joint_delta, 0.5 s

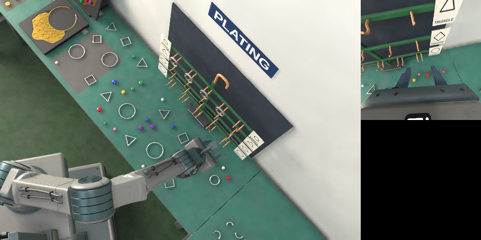R joints 121 44 35 102 -37 2 3, 72 -656 169, 25 -63 -73, -93 -37 0, 52. Torso joints 503. Base. Camera -181 -359 1485, 28 -15 -95, -21 -97 9

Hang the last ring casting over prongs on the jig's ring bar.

R488639530283512834415500 B500500500
